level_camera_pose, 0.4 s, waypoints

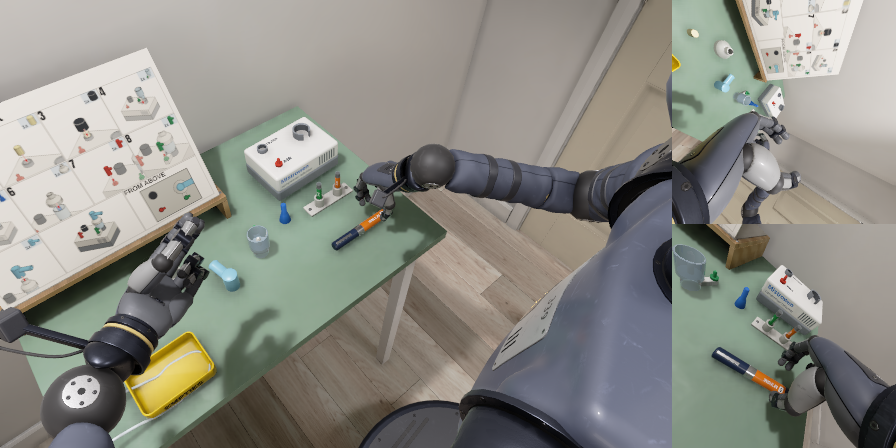R 86 731 600, 0 100 0, -63 0 78, 41, tips 15 19 124, 23 75 125, 7 75 125, -10 40 66, -21 39 60. L -179 454 340, 54 -39 75, 29 -75 -59, 52, tips 15 -13 124, 24 -80 125, 7 -80 125, -9 -40 66, -21 -39 60. Base. Camera 786, 1 80 60, 100 -1 0
R522683400500600500437500578041t500500500i500500500m500500500r500500500l500500500 L455614335554461575529425441052t500500500i500500500m500500500r500500500l500500500 B500500500

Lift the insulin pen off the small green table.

R522683400500600500437500578042l500500499 L461624334567486573546430445052l501500500
